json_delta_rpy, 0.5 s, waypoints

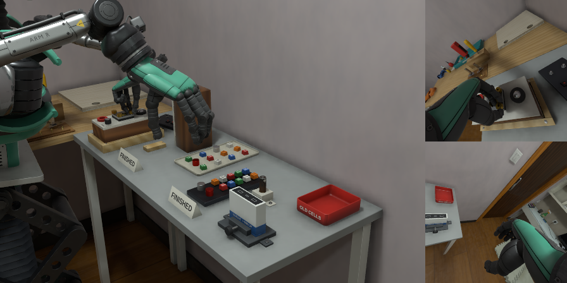R 261 -479 343, 1 -1 -100, 77 -63 1, 60, tips 15 9 124, 21 84 125, 4 84 125, -12 85 122, -27 87 109. L 441 343 117, 0 0 -100, 41 -91 0, 11, tips 15 -32 125, 24 -58 126, 6 -58 127, -10 -40 66, -22 -39 59. Base. Camera -43 -1186 645, 43 82 -39, 88 -47 -3

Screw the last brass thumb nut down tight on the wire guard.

{"right": {"position": {"x": -0.1, "y": -0.6, "z": 0.6}, "grip": 0.63, "thumb": {"thumb_x": 0.0, "thumb_y": -0.6, "thumb_z": 0.2}, "index": {"index_x": 0.0, "index_y": 0.4, "index_z": 0.1}, "middle": {"middle_x": 0.0, "middle_y": 0.2, "middle_z": 0.0}, "ring": {"ring_x": 0.0, "ring_y": -0.2, "ring_z": 0.0}, "little": {"little_x": 0.0, "little_y": 0.1, "little_z": 0.0}}, "left": {"position": {"x": -1.8, "y": 0.9, "z": 0.0}, "rotation": {"roll": -0.5, "pitch": -0.2, "yaw": -45.1}, "grip": 0.00, "thumb": {"thumb_x": 1.2, "thumb_y": -17.4, "thumb_z": -6.2}, "index": {"index_x": -2.0, "index_y": 6.9, "index_z": -2.9}, "middle": {"middle_x": 0.0, "middle_y": 7.9, "middle_z": -4.7}, "ring": {"ring_x": 0.0, "ring_y": 0.0, "ring_z": -4.0}, "little": {"little_x": 1.1, "little_y": 0.0, "little_z": -3.3}}, "base": {"forward": -0.2, "left": 0.2, "turn_left": 0.0}}
